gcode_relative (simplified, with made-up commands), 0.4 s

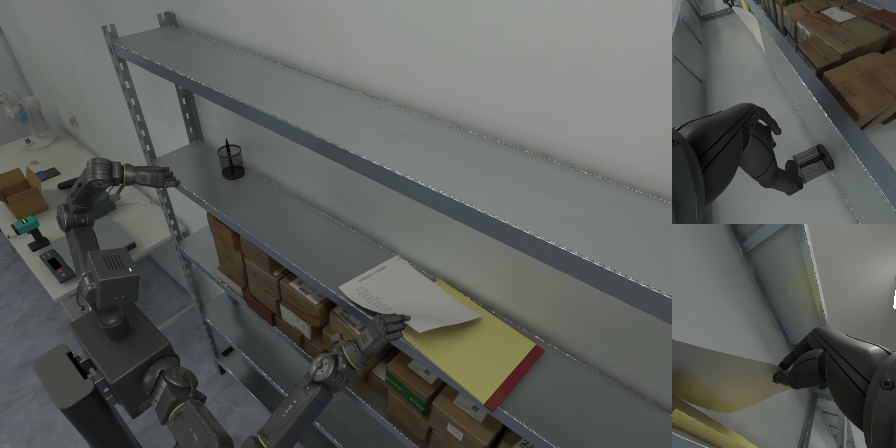R 467 -628 1525, 89 -45 -9, 9 -2 100, 0, tips 11 34 105, 14 44 106, 5 37 59, -8 34 53, -18 33 48. L 408 222 1542, 86 27 -44, -31 95 0, 26, tips 13 -13 91, 13 -66 91, 5 -37 62, -9 -34 56, -18 -33 50. Camera -66 -915 2298, 56 52 -64, 68 -74 -1

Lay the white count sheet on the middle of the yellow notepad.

T1 G91 G1 X-0.4 Y-73.5 Z-5.0 A0.3 B0.1 C0.0 S0.0
T2 G91 G1 X-0.2 Y-0.3 Z0.1 A0.0 B0.0 C0.0 S26.1
